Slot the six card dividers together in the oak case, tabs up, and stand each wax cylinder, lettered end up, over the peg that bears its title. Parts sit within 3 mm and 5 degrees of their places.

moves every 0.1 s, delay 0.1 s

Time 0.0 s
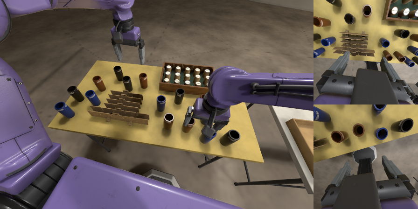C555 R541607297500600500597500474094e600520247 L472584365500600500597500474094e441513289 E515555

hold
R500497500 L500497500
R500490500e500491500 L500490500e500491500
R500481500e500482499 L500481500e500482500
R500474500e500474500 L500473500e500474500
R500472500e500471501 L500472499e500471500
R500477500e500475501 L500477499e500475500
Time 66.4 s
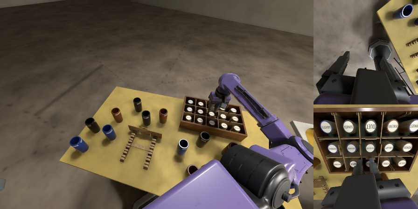C548 R580645361501600501600499497024e616604287 L378606256500600500587500549094e377574175 E471549

R431494483499473501500e497478527
R433495484500473501500e496468531
R434495484500473501500e494453536
R435496485500473501500e491437540
R436496484500472501500e481424544
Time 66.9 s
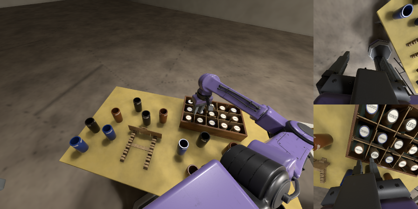C548 R554642355500600501595500531024e614590299 L378606256500600500587500549094e377574175 E471549

R436497485499472501500e470417546
R436496485500472501500
R436497485500473501500
R435497485500473501500
R433497484500473501500
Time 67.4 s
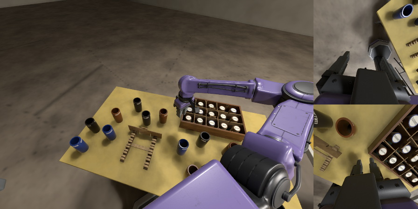C548 R530641350501600501578499562024e600561315 L378606256500600500587500549094e377574175 E471549

R431497484499473501500e440468532
R428497484500472501500e436477530
R426498483499472501500e435484527
R424500482500473501500e431488524
R425502482500475502500e431494520
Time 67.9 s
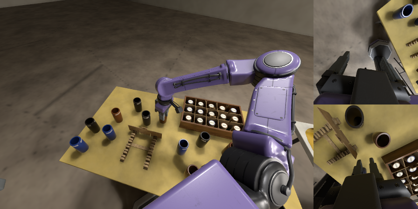C548 R504640344501600500551499586024e576550327 L378606256500600500587500549094e377574175 E471549

R434507483500479502500e439500515
R447510486500483502500
R466509491
R482506495500494501500
hold
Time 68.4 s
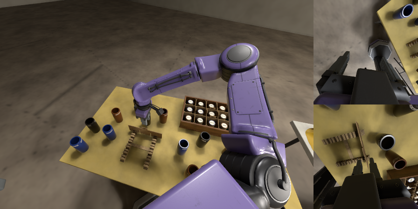C548 R483642339500600500530500595024e558550331 L378606256500600500587500549094e377574175 E471549

hold
R499500500
hold
hold
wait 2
R500509500
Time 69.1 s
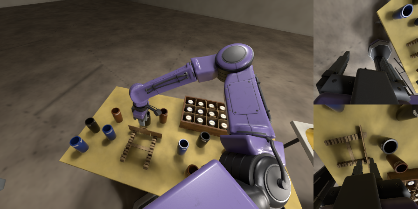C548 R482643339500600500528500596024e557551331 L378606256500600500587500549094e377574175 E471549

R500518500
R500530500499500500500
R500536500e491519507
R500537500e491520507
R500534499500499500500e492518506
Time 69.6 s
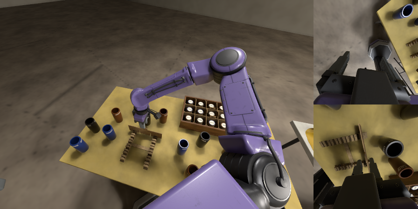C548 R482653339500600499528501596024e554555333 L378606256500600500587500549094e377574175 E471549

R500527500e493516505
R501521499e494510503
R500513499e497507502
hold
R500503500
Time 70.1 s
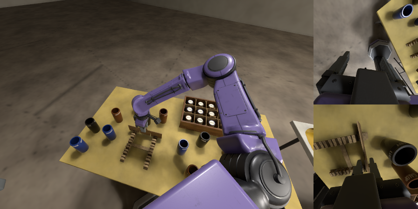C548 R482661339500600500528500596024e552560334 L378606256500600500587500549094e377574175 E471549

hold
hold
hold
R500500500500500500476
hold
hold
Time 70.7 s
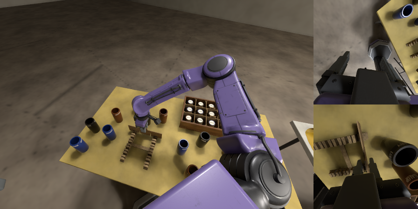C548 R482661339500600500528500596002e552560334 L378606256500600500587500549094e377574175 E471549

hold
R500495500
R500486500
R500472500
R500457500
R501444500e516474491
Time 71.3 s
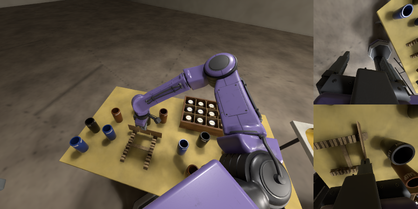C548 R482658339500600500528500596002e553558334 L378606256500600500587500549094e377574175 E471549

R501434500e518471488
R509434501500503500500e526474487
R525441503500508500500
R543455506500513500500
R560471509499517500500
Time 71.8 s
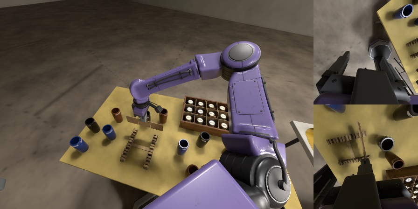C548 R486633340499600500532500595002e566546328 L378606256500600500587500549094e377574175 E471549

R570484511499520500500e568505478
R575493511499522500500e571517475
R576498511500524499500e573526471
R576501511500525499500
R575502510500526499500
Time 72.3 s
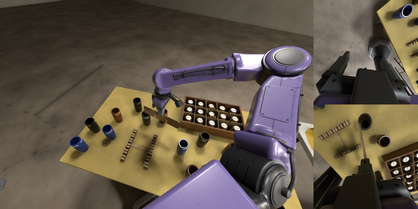C548 R509628343498600500553501585002e587549321 L378606256500600500587500549094e377574175 E471549

R573504509500526499500e561568463
R571505509500526500500
R571506510500526499500e542594457
R571505510500527499500
R572505510500527499500
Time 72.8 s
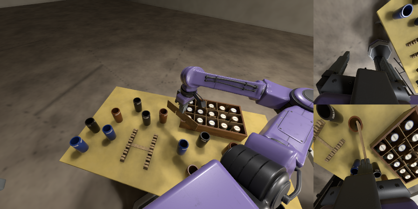C548 R538628348497600501580501560002e613583302 L378606256500600500587500549094e377574175 E471549

R573504510500528499500
R574505511500527498500
R575505511500527498500
R576505511500527498500e504525466
R577504511500527499500e502521470
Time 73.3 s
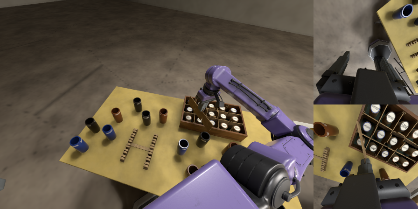C548 R565630352498600503596501529002e617600287 L378606256500600500587500549094e377574175 E471549

R578504511500527499500e501517475
R578505511500526499500e501512480
R579506511500526499500e503504483
R578508511500524499500
R578510510500523499500
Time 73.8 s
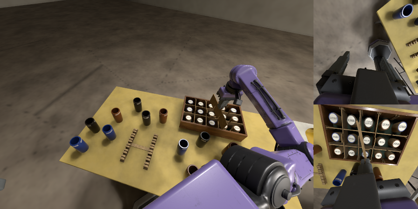C548 R594631357499600503600501495002e617605279 L378606256500600500587500549094e377574175 E471549

R569515509500519499500
R553520507500515498500e495512498
R535520504500510498500
hold
R509508501
